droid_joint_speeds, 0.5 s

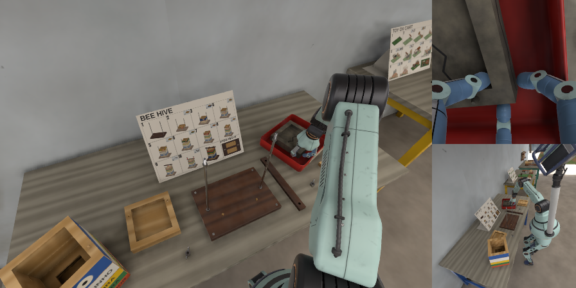R joints 54 57 79 23 31 142, 365 -507 774, 18 -9 -98, -80 56 -20, 36, tips 0 -26 146, 22 12 146, -23 13 146. Torso joints 272. Base. Camera 40 167 1521, 57 -37 -74, -54 -84 0

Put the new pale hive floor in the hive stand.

[0.01, -0.18, 0.07, -0.06, 0.11, 0.03, 0.74, 0.000, 0.000, 0.000, 0.000, 0.000, 0.000, 0.000, 0.000, 0.000, 0.000, 0.000, 0.000, 0.000]
